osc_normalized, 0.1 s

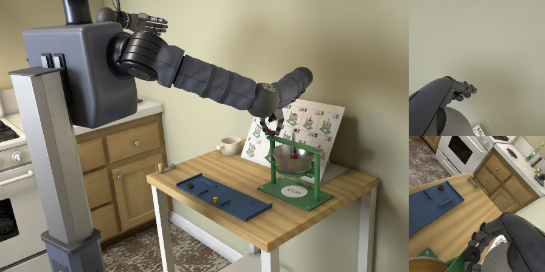R 548 -324 214, -2 0 -100, -5 100 0, 19, tips 16 28 125, 24 63 126, 7 61 125, -10 42 56, -22 42 51. L 516 115 610, 59 -79 -19, -77 -62 16, 96, tips 15 12 123, 21 -106 124, 4 -106 125, -13 -107 122, -28 -104 102. Base. Camera -670 -989 693, 74 59 -33, 60 -79 -8

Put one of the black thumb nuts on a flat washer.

[-0.003, -0.005, 0.000, 0.000, 0.000, -0.278, 0.93, 0.000, 0.000, 0.000, 0.000, -0.006, 0.000, 0.000, 0.000, 0.000, 0.000, 0.000, 0.000, 0.000, 0.000, 0.000, 0.000, 0.000, 0.000, 0.000, 0.000, 0.000, -1.00, 0.000, 0.000, 0.000, 0.000, 0.000, 0.000, 0.000, 0.000, 0.000, 0.000, 0.000, 0.000, 0.000, 0.000, 0.000, 0.000, 0.000, -0.001]
